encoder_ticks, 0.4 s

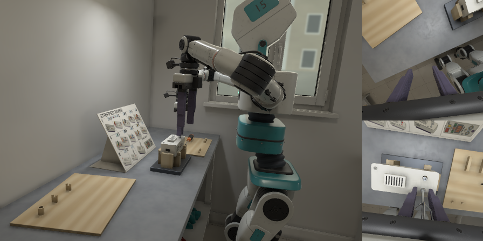R joints 103 30 -105 106 -82 78 75, 426 -103 160, 0 0 -100, -4 -100 0, 31. L joints 133 74 -106 124 -66 104 33, 322 317 309, 0 -1 -100, -31 -95 1, 55. Torso joints 374. Base. Camera 167 1175 486, 19 -96 -20, -98 -21 6
3217,2392,848,3249,1120,2939,2906,31,3559,2890,841,3460,1301,3230,2427,55,374,0,0,2048

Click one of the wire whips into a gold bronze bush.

3209,2387,824,3244,1113,2914,2902,20,3557,2887,840,3456,1300,3229,2425,55,373,0,0,2048
